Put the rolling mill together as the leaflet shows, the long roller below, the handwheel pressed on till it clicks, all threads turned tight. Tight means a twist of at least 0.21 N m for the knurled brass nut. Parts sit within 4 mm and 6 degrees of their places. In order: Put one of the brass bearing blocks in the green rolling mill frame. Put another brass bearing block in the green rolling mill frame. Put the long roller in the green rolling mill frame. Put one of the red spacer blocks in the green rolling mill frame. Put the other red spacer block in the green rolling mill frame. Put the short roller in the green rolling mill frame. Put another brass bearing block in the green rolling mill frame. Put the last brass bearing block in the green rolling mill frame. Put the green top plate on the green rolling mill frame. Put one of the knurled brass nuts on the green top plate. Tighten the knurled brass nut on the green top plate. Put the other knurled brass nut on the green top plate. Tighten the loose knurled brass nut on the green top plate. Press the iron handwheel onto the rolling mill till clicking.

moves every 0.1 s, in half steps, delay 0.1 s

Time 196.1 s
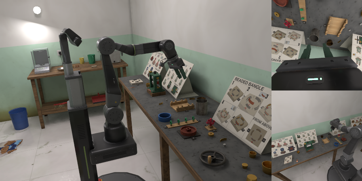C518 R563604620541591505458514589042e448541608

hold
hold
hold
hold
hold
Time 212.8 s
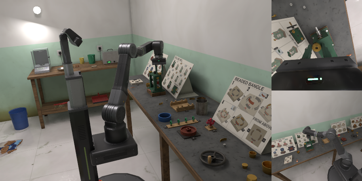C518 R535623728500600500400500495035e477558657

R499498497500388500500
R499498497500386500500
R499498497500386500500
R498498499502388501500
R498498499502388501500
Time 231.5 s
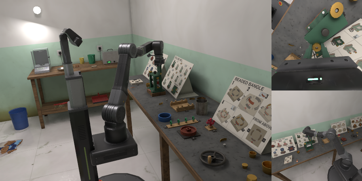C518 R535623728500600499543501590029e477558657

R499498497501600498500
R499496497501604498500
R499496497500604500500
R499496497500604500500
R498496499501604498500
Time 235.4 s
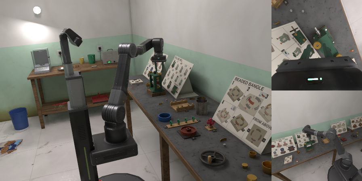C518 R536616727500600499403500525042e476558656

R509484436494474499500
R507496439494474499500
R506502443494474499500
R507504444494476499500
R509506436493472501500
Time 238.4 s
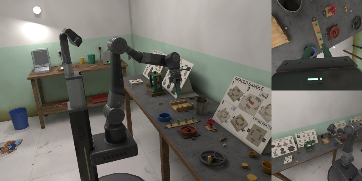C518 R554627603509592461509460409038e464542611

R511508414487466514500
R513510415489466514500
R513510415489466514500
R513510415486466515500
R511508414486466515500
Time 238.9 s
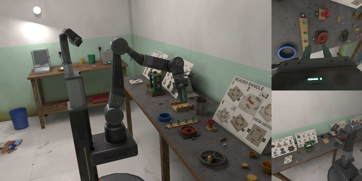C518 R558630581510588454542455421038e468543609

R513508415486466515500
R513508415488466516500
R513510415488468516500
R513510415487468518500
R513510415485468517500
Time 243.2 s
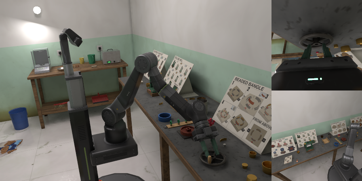C518 R571661489516571432597500524038e505563571

R499508497
hold
hold
R497496501500500500462
hold
hold
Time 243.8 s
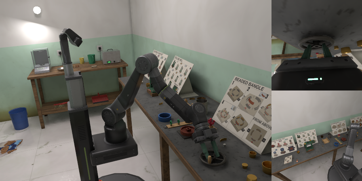C518 R571663488517571432597501524038e505564570

R499498502
hold
hold
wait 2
R499466502
R498430504501500498500
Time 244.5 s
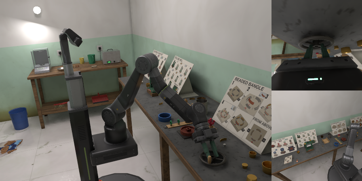C518 R572661488516572432597501524027e504563571

R497400516502500496500
R493396532505498494500
R493412552509494491500
R490436566511492487500
R491462569512494488500
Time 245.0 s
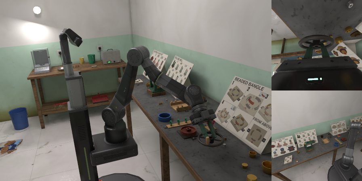C518 R571640496523574437596494527027e494554580

R490478566512494488500
R491484578515492487500
R488482597517490484500
R486478611520490481500
R484478615520488481500
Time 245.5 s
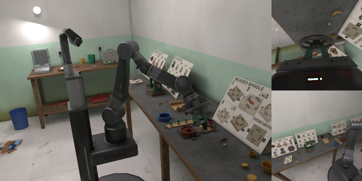C518 R568634521539578451591475532027e477545593

R483480616521488484500
R484480619520490485500
R484480619520490485500
R484482619520490485500
R482484618521490488500
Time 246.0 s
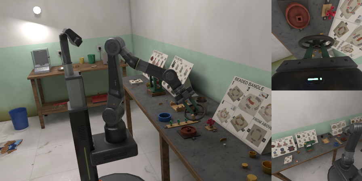C518 R565630549553579468584458534027e462542602

R482484618520490490500
R482486618520490492500
R482486618519492494500
R482488614518492495500
R485490604517492497500
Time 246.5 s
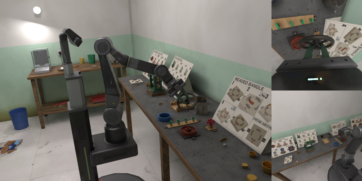C518 R560626580561578487577445532027e445541605

R487494585513494500500
R490496571511494501500
R487496578513494502500
R483494594516494503500
R481494608520492505500
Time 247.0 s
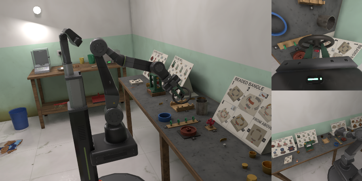C518 R556625606561580501576442529027e437541603

R482496616522490509500
R480498619523490513500
R479500621523490516500
R476502622524490519500
R476502622526488519500
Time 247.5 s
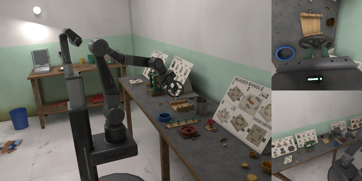C518 R551625637550584523581446524027e439541601

R477502620527488522500
R475502619528488525500
R474502617529486527500
R476502613529486527500
R479502608527488527500
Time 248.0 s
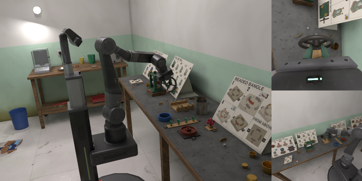C518 R545626665529584546588458522027e447541605

R477502602527488527500
R479502590526488524500
R482502578523490522500
R486502565518492518500
R488502556514494516500
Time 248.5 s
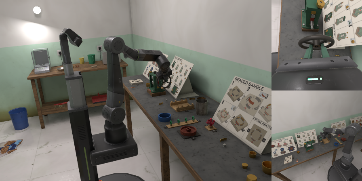C518 R540628690506576565593472524027e459542613

R486506556514494513500
R485514559512494512500
R486518556509496509500
R486518547
R492510525504500502500
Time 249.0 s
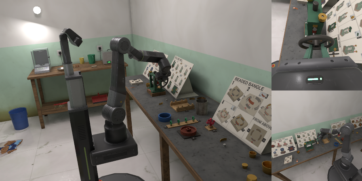C518 R536632706495569572594480526027e468544622

R496502507
hold
hold
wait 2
R500498496
hold
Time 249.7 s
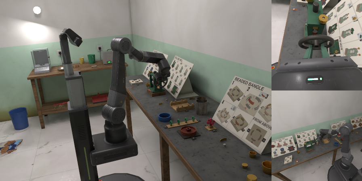C518 R536632707495569573595480525027e469544623

R500496496
hold
R499496497
hold
R499514497
R497542496
R496558498500500500500
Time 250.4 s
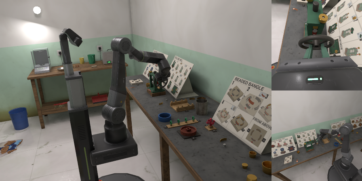C518 R536634707495569573595480525027e470544623

R497554501
R496538503
R496522503
R496508507
R495500511
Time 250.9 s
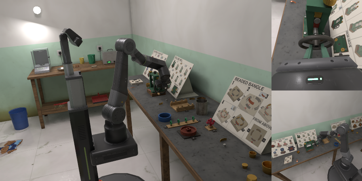C518 R535646708495569572595480525027e475547627

R494498513
R494496513
R495496511
hold
hold
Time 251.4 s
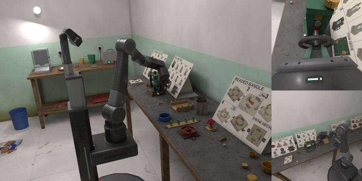C518 R534647711495569572595480525027e475547629

hold
R498496504
R496496509
R495496511
R495496511
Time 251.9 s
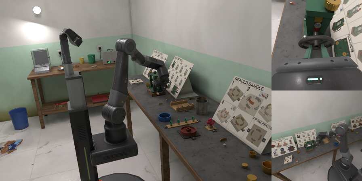C518 R534647713495569572595480525027e475547630

R495496511
R495496511
hold
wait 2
R497498501
R500498496
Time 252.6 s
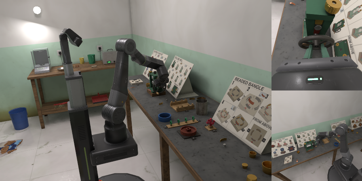C518 R534647715495569572595480525027e475547631

R501498489
R502498487
R500498487
hold
hold
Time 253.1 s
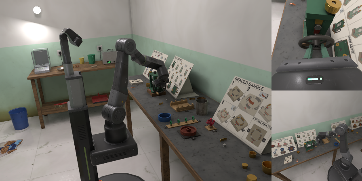C518 R534647714495568573595480525027e476547630

R501498489
hold
R499498493
R498498499
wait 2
R499500497498500499510
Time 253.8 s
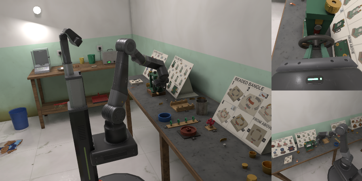C518 R534647714495568573595480525027e476547630

R499500497498500499506
hold
hold
hold
hold
hold
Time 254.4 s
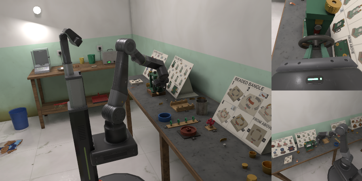C518 R534647714495569572595480525033e475547630

hold
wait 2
R501476476
R503452453
R504436433
R503432430499500497540
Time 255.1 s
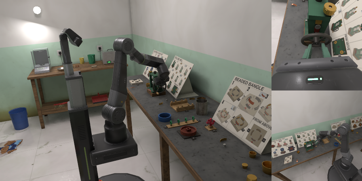C518 R534640708495569572595480525033e472546626

R506428438495504491540
R507428454490506484540
R508432470485510477540
R508438484485512472540
R506448492486510473540
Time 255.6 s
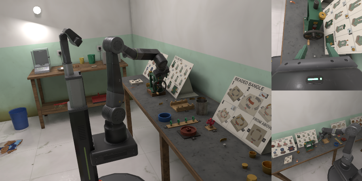C518 R536621695512575565592467522086e455541612

R504460495488508479524
R503478499493504488500
R500492500498502495500
hold
hold
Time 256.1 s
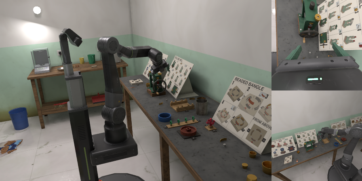C518 R537615694522577560589459520110e451541609

hold
hold
hold
R500500500
hold
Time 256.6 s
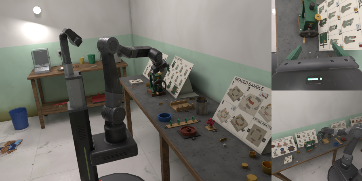C518 R537615694522577560589459520110e451541609

R500500500
hold
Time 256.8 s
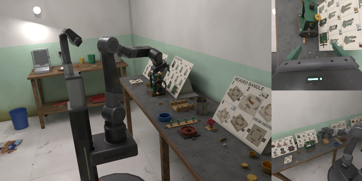C518 R537615695522577560589459520110e451541609

hold
hold
hold
hold
hold
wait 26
done
